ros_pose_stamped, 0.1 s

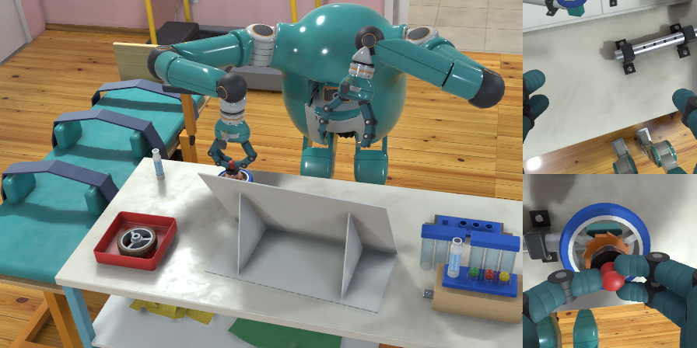R 503 -230 118, -1 -11 -99, -7 -99 11, 8, tips 0 -14 129, 12 11 131, -12 12 131. L 456 55 203, 44 -21 -87, -42 -91 1, 108, tips 0 63 145, 12 -62 147, -12 -62 146. Base. Camera 1863 209 1128, -78 -21 -59, -20 98 -8
right_pose: {position: {x: 0.5031, y: -0.2299, z: 0.1185}, orientation: {x: 0.998, y: -0.035, z: -0.003, w: 0.053}}
right_gripper: {position: 0.0082}
right_thumb: {thumb_x: 0.0000, thumb_y: -0.0136, thumb_z: 0.1294}
right_index: {index_x: 0.0115, index_y: 0.0113, index_z: 0.1309}
right_middle: {middle_x: -0.0115, middle_y: 0.0120, middle_z: 0.1308}
left_pose: {position: {x: 0.4557, y: 0.0551, z: 0.2031}, orientation: {x: 0.945, y: -0.206, z: 0.246, w: 0.059}}
left_gripper: {position: 0.1081}
left_thumb: {thumb_x: 0.0000, thumb_y: 0.0635, thumb_z: 0.1453}
left_index: {index_x: 0.0115, index_y: -0.0618, index_z: 0.1466}
left_middle: {middle_x: -0.0115, middle_y: -0.0617, middle_z: 0.1464}
base: {forward: 0.0000, left: 0.0000, turn_left: 0.000}

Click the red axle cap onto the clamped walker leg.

right_pose: {position: {x: 0.5031, y: -0.2299, z: 0.1115}, orientation: {x: 0.998, y: -0.035, z: -0.003, w: 0.053}}
right_gripper: {position: 0.0000}
right_thumb: {thumb_x: 0.0000, thumb_y: -0.0004, thumb_z: 0.1212}
right_index: {index_x: 0.0115, index_y: -0.0006, index_z: 0.1238}
right_middle: {middle_x: -0.0115, middle_y: 0.0001, middle_z: 0.1245}
left_gripper: {position: 0.1083}
left_thumb: {thumb_x: 0.0000, thumb_y: 0.0634, thumb_z: 0.1453}
left_index: {index_x: 0.0115, index_y: -0.0623, index_z: 0.1465}
left_middle: {middle_x: -0.0115, middle_y: -0.0620, middle_z: 0.1463}
